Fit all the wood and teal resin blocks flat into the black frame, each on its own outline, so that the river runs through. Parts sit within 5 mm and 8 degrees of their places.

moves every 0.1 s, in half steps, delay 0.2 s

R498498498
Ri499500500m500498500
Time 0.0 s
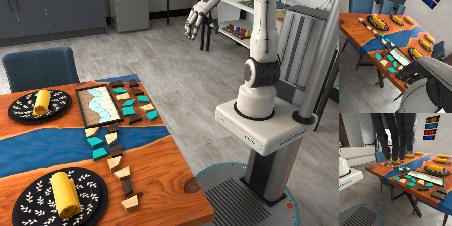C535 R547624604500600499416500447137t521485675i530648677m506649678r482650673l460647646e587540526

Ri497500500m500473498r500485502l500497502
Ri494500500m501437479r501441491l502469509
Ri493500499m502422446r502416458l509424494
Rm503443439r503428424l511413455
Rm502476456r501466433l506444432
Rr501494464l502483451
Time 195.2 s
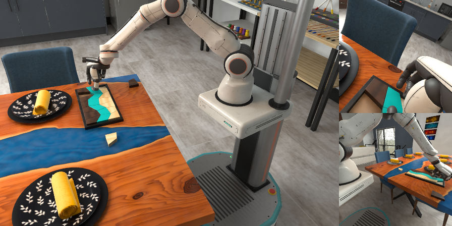C535 R394692586477597488451499587029t524531655i524601657m509562605r486557592l470556580e508569543

R566490527503464503500l500500503
R586494536501456504500
R597498540497452505500l501500502
R602500539497444505500
R605504536500434502500l501500501
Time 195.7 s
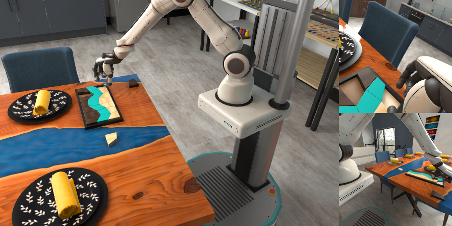C535 R412690594479596483425495566029t524531655i524601657m509562605r486557594l469556584e520560552

R602504537502424500500
R600506537503414497500
R593510535502414492500
R581514533501422488500
R560518524498440489500
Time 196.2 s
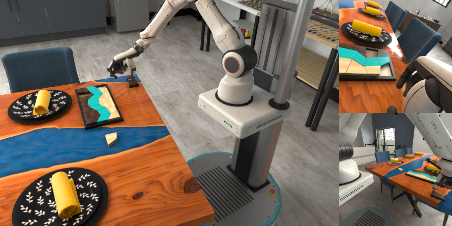C535 R438691603495597476400495500029t524531655i524601657m509562605r486557594l470556584e529563569

R540520515498460491500
R521514507499480496500
R508504502498492498500
hold
R498500498
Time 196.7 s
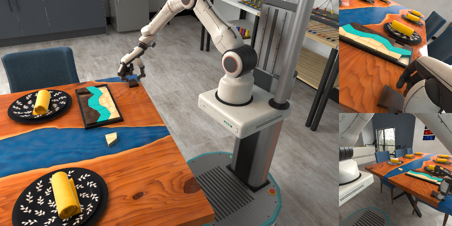C535 R449695607508597475405500467029t524531655i524601657m509562605r486557594l470556584e528572577

hold
R498502500
R498504500
R500504500
R500502500
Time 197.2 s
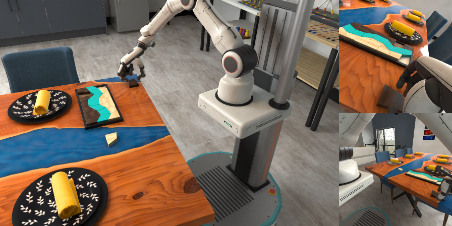C535 R448696607509596475406500467029t524531655i524601657m509562605r486557594l470556584e527573577

R500506498
R500510498
R502508498
hold
hold
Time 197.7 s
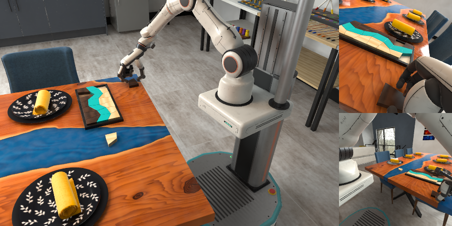C535 R448698608509596475406500467029t524531655i524601657m509562605r486557594l470556584e527574578

R500498498
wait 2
Rt500504500i500496500
Rt500505500i500495500
hold
Rt501506500i501494500
Ri501494500
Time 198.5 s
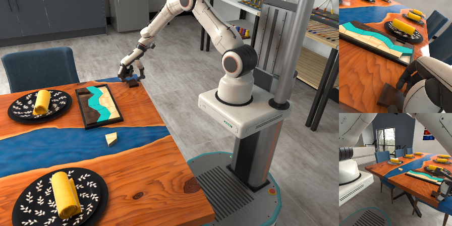C535 R448698608509596475406500467023t524536655i524597657m509562605r486557594l470556584e527574578

Rt500500499i500498499
Rt500503498i501496497m500500498r500500498l500500499
Rt500506497i501493496m500500495r500500496l501500496
Rt500508497i501492497r500500496
R500492498t500509497m500500495r500500496l501501496
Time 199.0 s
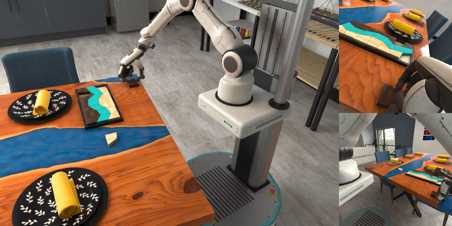C535 R448698608509596475406500467023t524535655i524596657m509562604r486557593l470556584e527574578

R500484498t501509497m500500496r500500496l501501496
R500472498m500500496r500500496
R498468498502504500500m500500496r500501496l500501497
R490468492502514502500m500500496r500501496l500501497
R473476482499526504500m500500496r500501496l500501497
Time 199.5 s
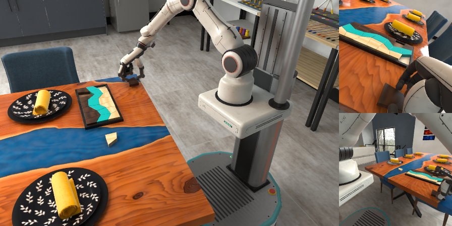C535 R448694607509597475405500468022t524536655i524596657m509562596r486557587l470557578e528571576

R454482469499544506500m500500496r500501496l500501497
R436488457499562506500
R422492447497574505500m500501497r499502498l500501498
R413494441497580503500
R411496441498578502500
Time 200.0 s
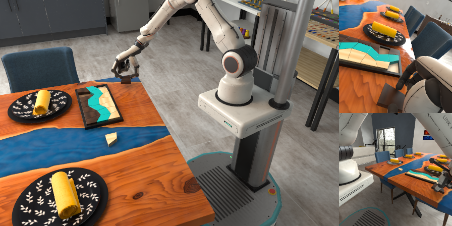C535 R433689598493596473401496514023t524536655i524596657m509562590r486559581l469559573e528561564

R411496441500570500500m500501500r500502498
R409498439502558498500
R406498436507552497500
R402496437507552497500
R403494439502554498500
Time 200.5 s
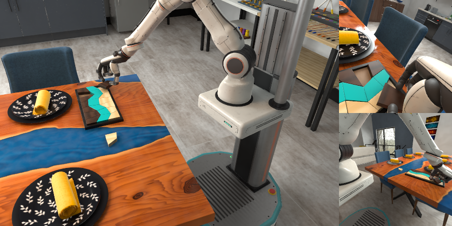C535 R411690585480596480424498565023t524536655i524596657m509564589r486561579l469559572e519559546

R416496446498554500500
R434502456498548500500
R454506467498536500500
R474508480498520500500
hold
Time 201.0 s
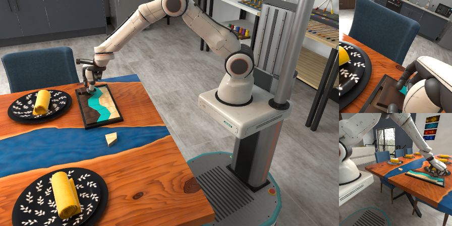C535 R389690572476597491462500592023t524536655i524596657m509564589r486561579l469559572e504571534

hold
hold
hold
hold
hold
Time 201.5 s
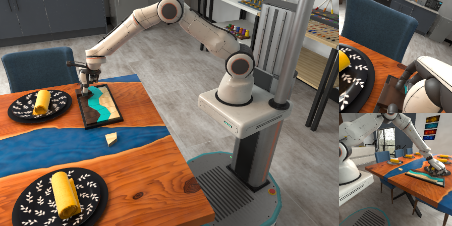C535 R386691570476597491467500594023t524536655i524596657m509564589r486561579l469559572e503573533

hold
R502496500500502500500
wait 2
R504498501
hold
R504492501
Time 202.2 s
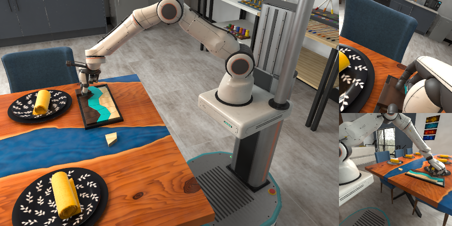C535 R386691571476597492468500595023t524536655i524596657m509564589r486561579l469559572e503573533

R502486498
R502488498
hold
R502502498
R502506498
